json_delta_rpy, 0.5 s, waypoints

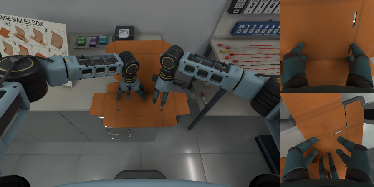R 461 -94 943, -9 8 -99, -95 30 12, 49, tips 19 -33 131, 19 33 131, -19 33 131, -19 -33 131. L 492 42 909, 0 0 -100, 5 100 0, 112, tips 18 66 131, 19 -66 131, -19 -66 131, -19 67 131. Base. Head 0 56. Camera 120 -1 1487, 55 0 -83, 0 -100 0

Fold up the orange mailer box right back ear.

{"right": {"position": {"x": 14.8, "y": 25.2, "z": -11.3}, "rotation": {"roll": 0.2, "pitch": -0.2, "yaw": -0.1}, "thumb": {"thumb_x": 0.0, "thumb_y": 0.3, "thumb_z": 0.1}, "index": {"index_x": 0.0, "index_y": 0.4, "index_z": 0.0}, "middle": {"middle_x": 0.0, "middle_y": 0.3, "middle_z": 0.0}, "ring": {"ring_x": 0.0, "ring_y": 2.5, "ring_z": -1.0}}, "left": {"position": {"x": 2.0, "y": 1.2, "z": -7.6}, "rotation": {"roll": 0.0, "pitch": 0.1, "yaw": -0.2}, "grip": 0.91, "thumb": {"thumb_x": -0.4, "thumb_y": -3.1, "thumb_z": 1.0}, "index": {"index_x": 0.0, "index_y": 4.8, "index_z": 2.1}, "middle": {"middle_x": 0.0, "middle_y": 3.3, "middle_z": 1.0}, "ring": {"ring_x": 0.0, "ring_y": -5.2, "ring_z": 2.0}}, "base": {"forward": -0.1, "left": 0.0, "turn_left": 0.0}}
